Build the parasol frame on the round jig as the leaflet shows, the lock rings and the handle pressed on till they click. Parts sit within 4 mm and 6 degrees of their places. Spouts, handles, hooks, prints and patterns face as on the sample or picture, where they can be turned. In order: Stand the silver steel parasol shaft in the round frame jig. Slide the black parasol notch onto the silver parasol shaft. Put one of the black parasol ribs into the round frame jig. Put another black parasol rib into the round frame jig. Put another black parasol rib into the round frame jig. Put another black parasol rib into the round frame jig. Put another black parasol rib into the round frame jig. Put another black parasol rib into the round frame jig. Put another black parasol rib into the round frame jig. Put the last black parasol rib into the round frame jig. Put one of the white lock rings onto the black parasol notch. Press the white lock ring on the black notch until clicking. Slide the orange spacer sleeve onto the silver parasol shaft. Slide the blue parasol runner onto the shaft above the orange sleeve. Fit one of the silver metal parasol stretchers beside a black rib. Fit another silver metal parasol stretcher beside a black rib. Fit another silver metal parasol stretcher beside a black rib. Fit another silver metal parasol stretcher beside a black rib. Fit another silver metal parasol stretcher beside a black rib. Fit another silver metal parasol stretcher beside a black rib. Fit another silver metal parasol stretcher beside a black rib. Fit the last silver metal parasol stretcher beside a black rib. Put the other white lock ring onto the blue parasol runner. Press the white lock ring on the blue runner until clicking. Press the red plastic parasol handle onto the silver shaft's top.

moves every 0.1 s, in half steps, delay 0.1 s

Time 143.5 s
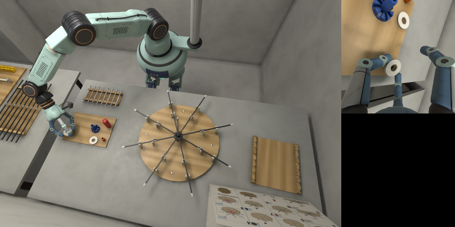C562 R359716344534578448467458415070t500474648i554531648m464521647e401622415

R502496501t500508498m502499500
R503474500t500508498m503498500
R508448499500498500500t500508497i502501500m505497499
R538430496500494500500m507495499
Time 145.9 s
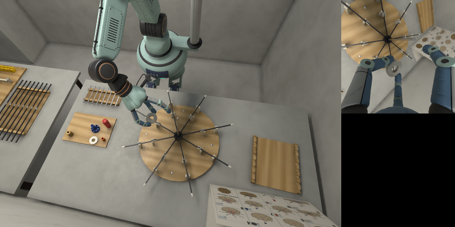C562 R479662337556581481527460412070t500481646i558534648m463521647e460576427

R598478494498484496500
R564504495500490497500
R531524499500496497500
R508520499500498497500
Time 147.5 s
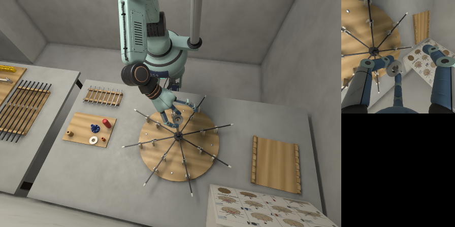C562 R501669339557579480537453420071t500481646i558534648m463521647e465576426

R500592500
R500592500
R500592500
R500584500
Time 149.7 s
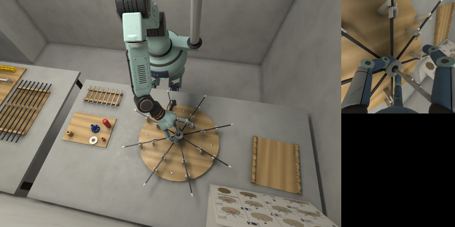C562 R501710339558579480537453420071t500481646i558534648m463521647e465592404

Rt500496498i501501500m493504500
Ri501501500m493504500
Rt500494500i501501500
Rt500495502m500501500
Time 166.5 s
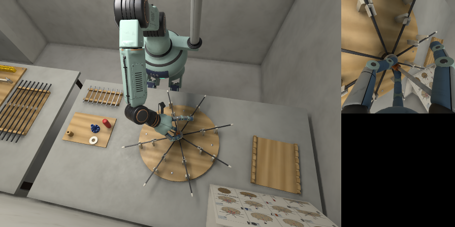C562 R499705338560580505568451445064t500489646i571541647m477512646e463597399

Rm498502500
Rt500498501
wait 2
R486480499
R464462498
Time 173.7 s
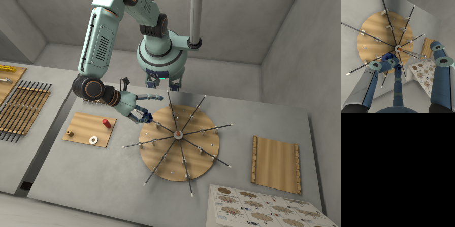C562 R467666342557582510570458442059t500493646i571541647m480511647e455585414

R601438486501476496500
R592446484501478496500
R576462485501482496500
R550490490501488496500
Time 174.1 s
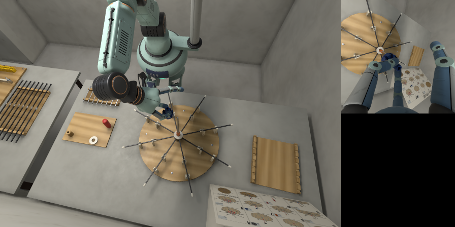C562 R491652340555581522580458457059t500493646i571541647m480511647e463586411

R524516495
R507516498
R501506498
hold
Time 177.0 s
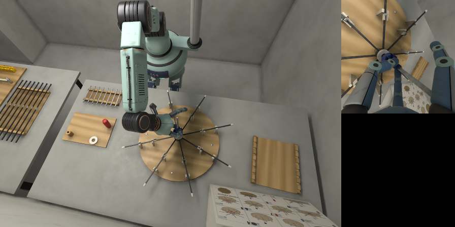C562 R497693338553580528585451480059t500493646i571541647m480511647e465600396

Rm497502499
Rm497502499
Rt500496499m496502500
Rt500494501
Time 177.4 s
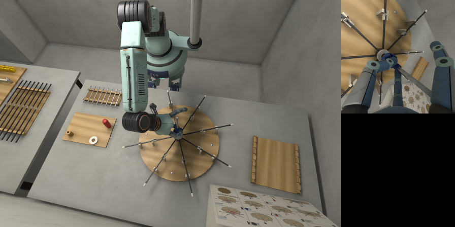C562 R497693338553580528585451480063t500490646i571541647m477513646e465600396

Rt500495501m498502500
hold
hold
hold
R489484494
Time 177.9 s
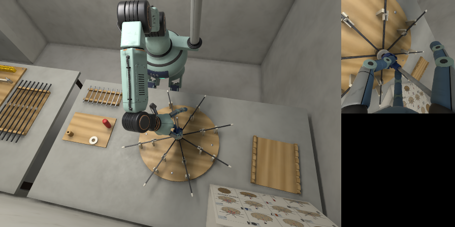C562 R497693338553580528585451480069t500484647i571541647m474515646e465600396

R473466489
R449456494
R428458506502500501500
R408472526
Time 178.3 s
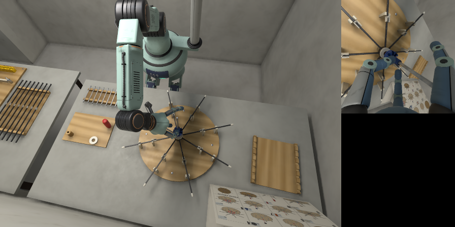C562 R491687337553580528585451480069t500484647i571541647m474515646e462599397

R399490541
R394500550
R393500552
R393502555
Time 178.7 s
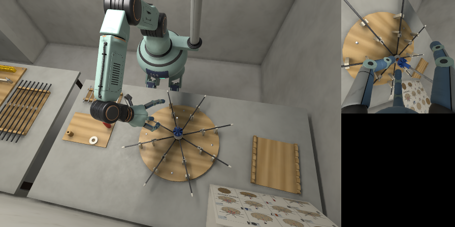C562 R470683344553580528585451480070t500484647i571541647m474515646e454594403

R395502553
R396502552
R396502552
R394502550499500502500
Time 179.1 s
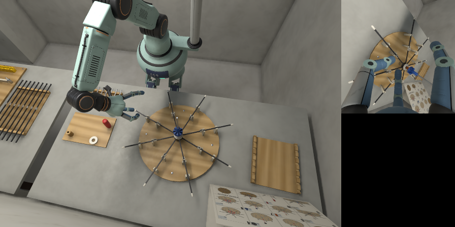C562 R447683356553580528585451480070t500484647i571541647m474515646e445592408

R394504550
R400504550
R408502546
R428502536
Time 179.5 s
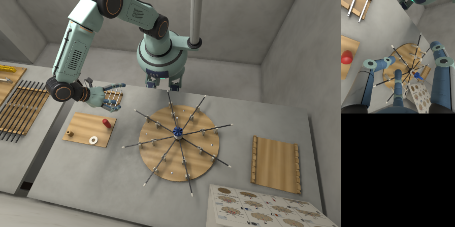C562 R424684368553581527585451480070t500484647i571541647m474515646e436592412

R452502524
R477500510
hold
hold
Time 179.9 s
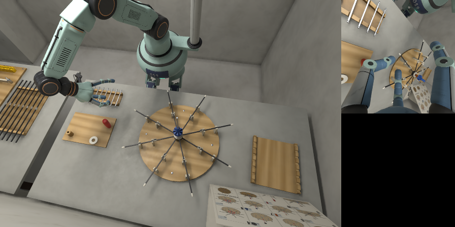C562 R413684373552581527585452480070t500484647i571541647m474515646e431594413

hold
hold
Rm499500500
Rt500491504m493504503
Rt500469507m479512505
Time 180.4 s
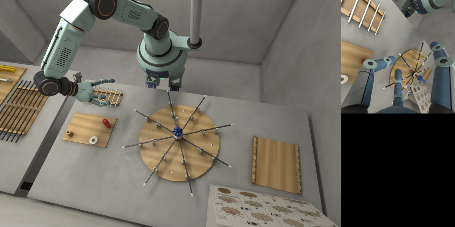C562 R413684373552581528585452480070t500484647i571541647m474515647e431594413

Rt500451504m465520502
Rt500450497m463521497
Rt500463493m474515495
Rt500480494
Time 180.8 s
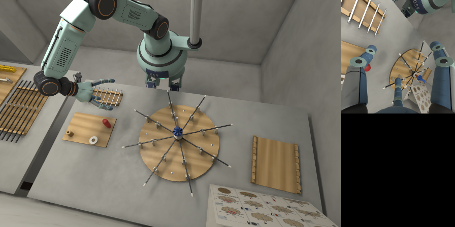C562 R413684373552581528585452480133t500431651i571541647m437536649e431594413

hold
Rt500498499
hold
Rt500506500i495497500m505497500
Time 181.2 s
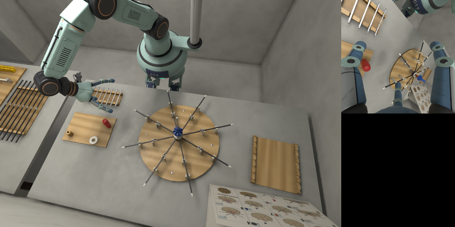C562 R413684373552581528585452480142t500418646i571541647m429541647e431594413

R500496500t500513500i489494500m510494500
R500494500t500512500i491494500m510494500
Rt500510500i491495500m509495500
R499498502t500506500i491495500m509495500
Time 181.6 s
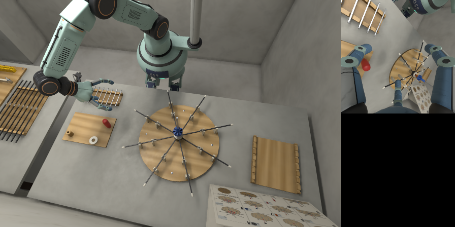C562 R413683373552581528585452480124t500431647i561535647m440535647e432593413

Rt500505500i491495500m510495500
Rt500505500i491495500m509495500
Rt500506500i491495500m509495500
Rt500507500i491494500m510494500
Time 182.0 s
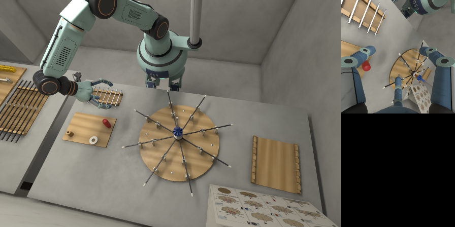C562 R413683373552581528585452480103t500438647i550529647m450529647e432593414

Rt500508500i491494500m510494500
Rt500508500i491494500m510494500
Rt500508500i490494500m510494500
Rt500508500i489494500m511494500 B500501500
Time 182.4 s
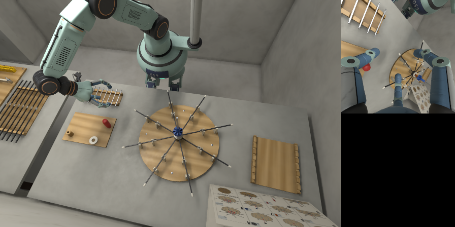C562 R413683373552581528585452480082t500446647i541523647m461523647e432593414

Rt500511500i489494500m511494500 B500505500
Rt500512500i489494500m511493500 B500510500
Rt500512500i488493500m511493500 B500515500
Rt500512500i488493500m512493500 B500520500
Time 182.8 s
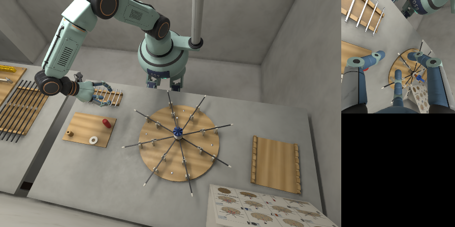C562 R415683373552581528585452480050t500461647i527515647m475514647e433593413

Rt500513499i494497499m506497499 B500524500
R503500500t500513500i494497499m505497499 B500528499
Rt500512500 B500531499
Rt500501499i494497498m506497498 B500534500
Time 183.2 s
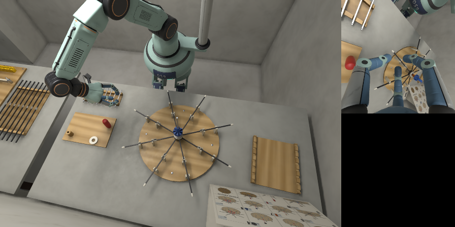C562 R426683371552581528585452480026t500476647i517510647m483509647e443593411

Rt500504500i498499500m501500500 B501535500
Rt500503499i497498499m503498499 B501535500
Rt500509498i493496497m507496497 B500536499
Rt500501500i499499500m501499500 B500537499
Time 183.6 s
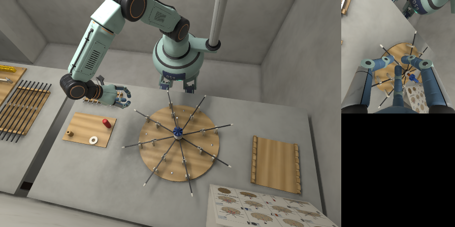C562 R441683368552581528585452480017t500482646i514508646m487508646e458593408

Rt500503499i496497498m504498498 B500536500
Rt500498501i505502502m495503502 B500534500
B500530500
Rt500498501 B500528499
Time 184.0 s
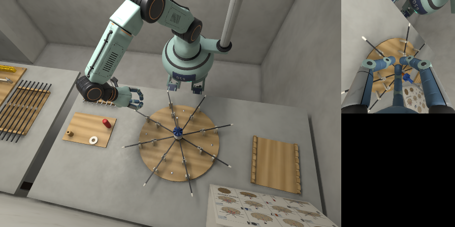C562 R456683365552581528585452480013t500484646i512507645m488507645e473593405

B500524500
B500520500
B500515500
B500510500
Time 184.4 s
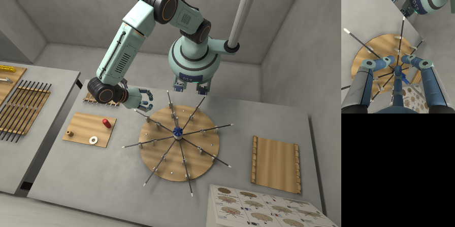C562 R466683363552581528585452480018t500483646i515508646m485508646e484593403

B500505500
hold
hold
hold
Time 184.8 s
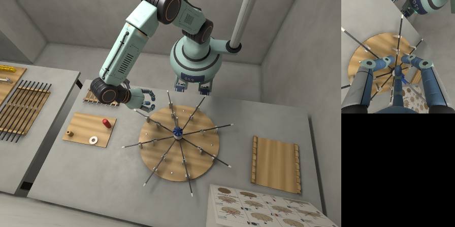C562 R468683363552581528585452480018t500483646i515508646m485508646e487593403

hold
R498502503
R482508514498500506500
R461518525493502512500
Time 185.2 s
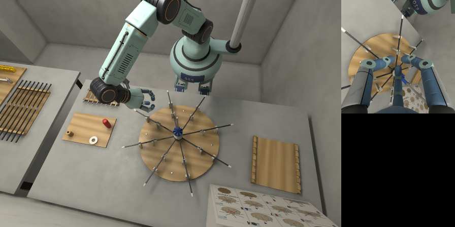C562 R467684363552581527586452480018t500483646i515508646m485508646e487593403

R435530543490502520500
R415542559487502528500
R407548567485504529500
R404548568484504531500
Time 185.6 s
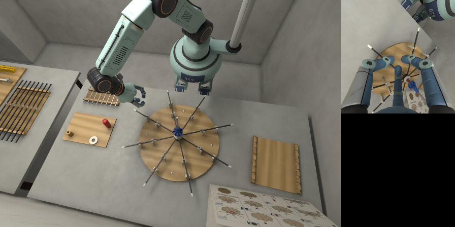C562 R452691373538590520592465481019t500483646i515508646m485509646e485591408

R402548566484504531500
R404548568486502532500
R405548566486502532500
R405550566484504531500
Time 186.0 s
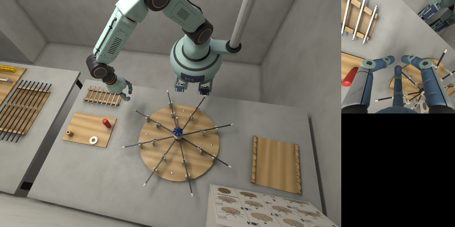C562 R430702388518598508597484482019t500483646i515508646m485508646e480589415

R419558557487504528500
R437562543489502522500
R466556522493500512500
R488544509498500506500
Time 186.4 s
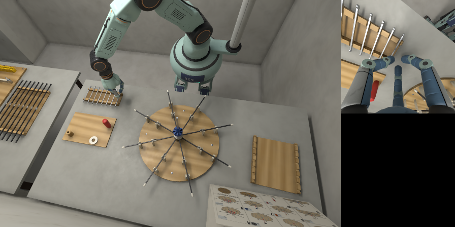C562 R415713398503600499598497480019t500483646i515508646m485509646e473591420

R500524500
R501508498
hold
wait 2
R500506497
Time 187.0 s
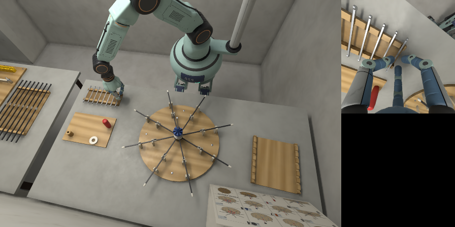C562 R414719399500600499598500480019t500483646i515508646m485509646e470594419

R498514496502500501500
R496522495
R496528495
R500526497
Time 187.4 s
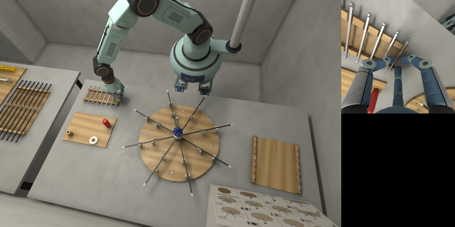C562 R413723398500600499598500480019t500483646i515508646m485509646e469595418

R500516500
R500506500
R500502500
hold
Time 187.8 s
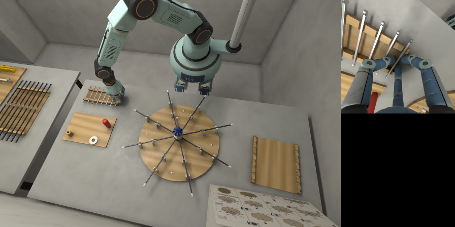C562 R413726398500600499598500480019t500483646i515508646m485509646e467597417

hold
Rt500504500i496498500m503498500
hold
Rt500504500i496498500m504498500
Rt500504500i496498500m504498500
Rt500504500i496498500m504498500
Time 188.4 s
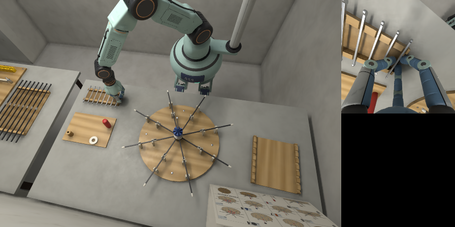C562 R413726398500600499598500480012t500486646i512506646m488507646e467597417

Rt500499500i496498500m504498500
Rt500499500m504497500
Ri501500500m504497500
Ri501500500m504497500
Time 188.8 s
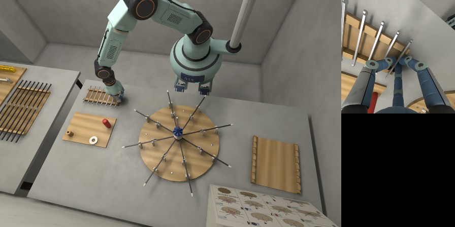C562 R413726398500600499598500480006t500487647i509505647m491505647e467597417

Rt500504499i496497498m503498498
Rt500507497i491495495m507496495
Rt500510495i487493493m510494492
R500496500
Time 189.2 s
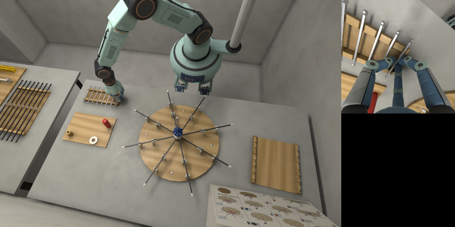C562 R413726398500600499598500480003t500487647i507504646m494504647e467597417

R500478500
R503456500
R516438492500496503500m510494494
R536432482500494503500
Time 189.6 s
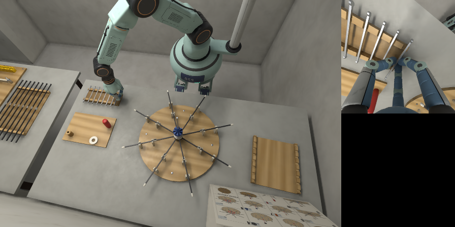C562 R413722398500600499598500480001t500488646i506504646m494504646e469595418

R567438468503492502500
R594446456503488502500
R606456450504486505500
R611460446504484505500
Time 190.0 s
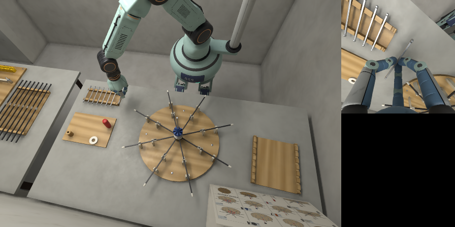C562 R424709393497600500599503485001t500488646i506504646m494504646e484584419

R611466446505484504500
R613468447505482504500
R613470447505482504500
R613472447506480505500
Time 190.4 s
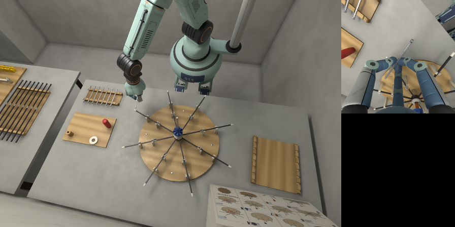C562 R451699380492600503600508499001t500488646i506504646m494504646e502577420

R614476446506478505500
R617480445509476504500
R614484446511472506500
R615486444511468506500
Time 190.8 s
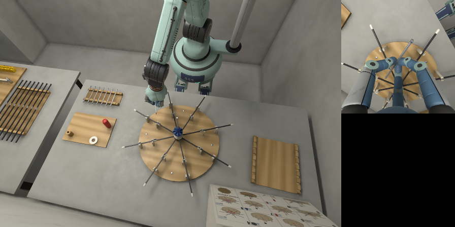C562 R472694370487599506598512513001t500488646i506504646m494504646e512574422

R615492441514464505500
R611498436518460506500
R601508429521454506500
R592514419525450507500
